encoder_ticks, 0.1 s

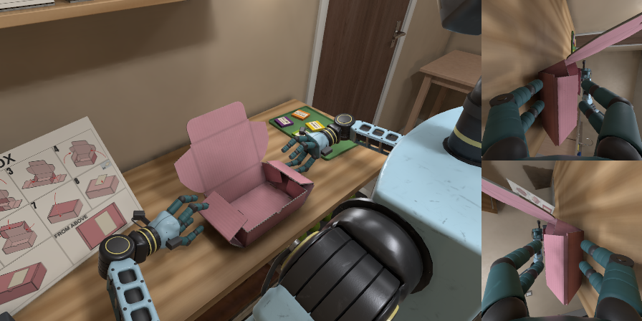R joints 10 41 -12 84 118 -75 89, 478 -194 70, 17 95 -25, 0 -25 -97, 56, tips 19 -36 131, 19 36 131, -19 36 131, -19 -37 131. L joints 11 38 -14 88 113 -70 92, 480 154 74, 17 -95 -26, -2 -27 96, 55, tips 19 36 131, 19 -35 131, -19 -36 131, -19 35 131. Torso joints 753. Base. Camera 7 426 659, 59 -52 -61, -66 -75 1
2164,2514,1911,3004,3386,1199,3060,56,19,-36,131,19,36,131,-19,36,131,-19,-37,131,2171,2482,1886,3054,3335,1247,3096,55,19,36,131,19,-35,131,-19,-36,131,-19,35,131,753,0,0,2048

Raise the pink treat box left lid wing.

2171,2512,1912,2982,3394,1182,3047,56,19,-36,131,19,36,131,-19,35,131,-19,-37,131,2223,2459,1906,2942,3369,1139,2902,45,19,30,131,19,-28,130,-19,-28,130,-19,28,130,753,0,0,2048
